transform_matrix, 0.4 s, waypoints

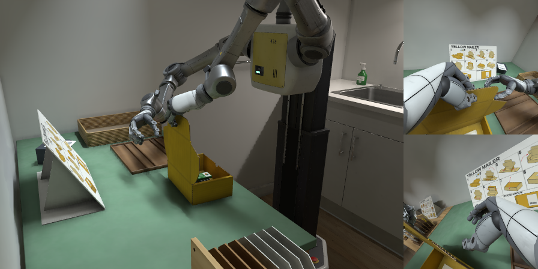R 664 -27 976, -9 90 -42, 100 9 -2, 47, tips 13 19 134, 25 82 135, 7 82 135, -11 83 131. L 615 105 1074, -5 -67 -74, -100 6 1, 0, tips 17 -41 133, 24 -54 135, 6 -55 134, -12 -55 131. Base. Camera 1070 1127 1396, -46 -83 -33, -88 48 0
right matrix: -0.015 0.996 -0.090 0.664 0.420 0.088 0.903 -0.027 0.907 -0.024 -0.420 0.976; gripper: 0.047; thumb: 0.013 0.019 0.134; index: 0.025 0.082 0.135; middle: 0.007 0.082 0.135; ring: -0.011 0.083 0.131
left matrix: -0.035 -0.998 -0.048 0.615 -0.742 0.058 -0.668 0.105 0.669 0.013 -0.743 1.074; gripper: 0.000; thumb: 0.017 -0.041 0.133; index: 0.024 -0.054 0.135; middle: 0.006 -0.055 0.134; ring: -0.012 -0.055 0.131
base: 0.000 0.000 0.000

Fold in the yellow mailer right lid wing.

right matrix: -0.016 0.996 -0.089 0.664 0.420 0.088 0.903 -0.027 0.907 -0.024 -0.420 0.976; ring: -0.011 0.084 0.131
left matrix: -0.070 -0.997 -0.010 0.604 -0.742 0.059 -0.668 0.106 0.667 -0.039 -0.744 1.072; thumb: 0.020 -0.078 0.113; index: 0.020 -0.033 0.123; middle: 0.006 -0.045 0.129; ring: -0.011 -0.048 0.127
